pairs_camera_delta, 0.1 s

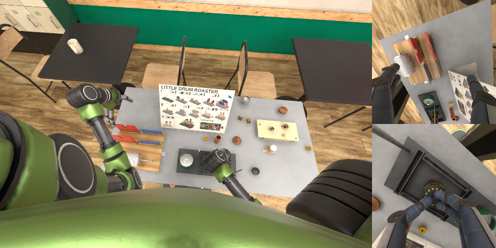R 175 211 870, 0 41 91, -82 52 -24, 5, tips 0 -12 144, 12 9 146, -12 10 147. L -316 -60 762, 0 41 91, 49 -80 35, 126, tips 0 75 145, 12 -74 147, -12 -74 147. Base. Camera 957, 0 -41 -91

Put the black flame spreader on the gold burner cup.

R: position x=+1 y=+1 z=+6 rotation rx=-1.1 ry=-1.2 rz=+1.1 grip=-5 thumb thumb_x=+0 thumb_y=+7 thumb_z=-3 index index_x=+0 index_y=-6 index_z=-2 middle middle_x=+0 middle_y=-7 middle_z=-3 | L: position x=+0 y=+0 z=+0 thumb thumb_x=+0 thumb_y=+0 thumb_z=+0 | base forward=+0 left=+0 turn_left=+0.0
